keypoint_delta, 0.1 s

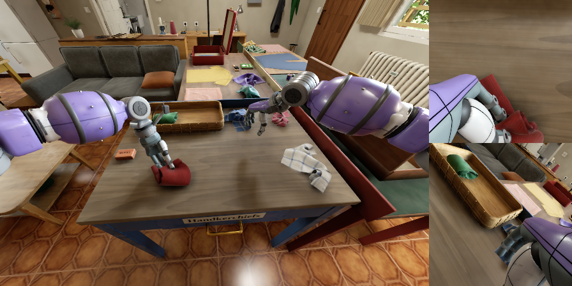R 155 359 444, 0 100 0, -50 0 87, 52, tips 15 13 124, 21 80 125, 4 81 125, -13 81 121. L -154 420 302, 56 56 -61, 38 -83 -41, 4, tips 14 -34 124, 22 -53 125, 4 -53 125, -12 -48 121. Base. Head -5 45. Camera 1266, 0 71 71, 100 0 0

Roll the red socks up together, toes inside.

R500500500502500496497500504t500500500i500500500r500500501 L499499501498503502502495498t502490496i499502499m500498499r499494501 E500501
